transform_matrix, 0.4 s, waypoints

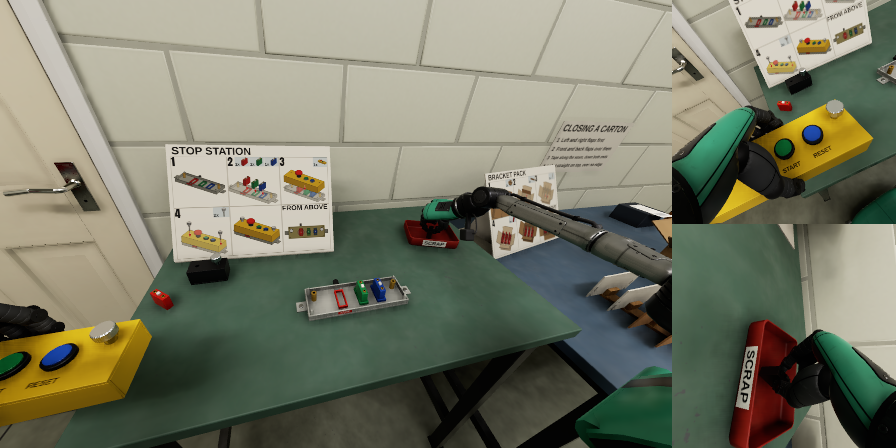R 598 -556 915, 30 -40 -87, 80 60 0, 1, tips 15 37 124, 17 59 126, 7 45 63, -10 43 56, -22 42 51. L 383 233 1012, -6 -30 -95, -99 16 1, 68, tips 15 -5 125, 21 -88 125, 4 -88 126, -13 -87 122, -28 -90 108. Base. Camera 152 -33 1298, 78 -33 -53, -36 -93 5
right matrix: -0.520 0.799 0.301 0.598 0.695 0.601 -0.395 -0.556 -0.497 0.004 -0.868 0.915; gripper: 0.001; thumb: 0.015 0.037 0.124; index: 0.017 0.059 0.126; middle: 0.007 0.045 0.063; ring: -0.010 0.043 0.056; little: -0.022 0.042 0.051
left matrix: -0.153 -0.987 -0.056 0.383 -0.939 0.163 -0.304 0.233 0.309 0.006 -0.951 1.012; gripper: 0.068; thumb: 0.015 -0.005 0.125; index: 0.021 -0.088 0.125; middle: 0.004 -0.088 0.126; ring: -0.013 -0.087 0.122; little: -0.028 -0.090 0.108
base: 0.000 0.000 0.000

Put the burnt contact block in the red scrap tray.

right matrix: -0.520 0.799 0.302 0.598 0.694 0.601 -0.395 -0.556 -0.497 0.004 -0.867 0.915; gripper: 0.005; thumb: 0.016 0.033 0.123; index: 0.016 0.063 0.125; middle: 0.007 0.045 0.064; little: -0.022 0.042 0.050
left matrix: -0.153 -0.987 -0.056 0.382 -0.938 0.163 -0.304 0.233 0.309 0.006 -0.951 1.013; gripper: 0.053; thumb: 0.016 -0.040 0.120; index: 0.021 -0.067 0.123; middle: 0.005 -0.080 0.125; ring: -0.013 -0.083 0.122; little: -0.028 -0.089 0.109
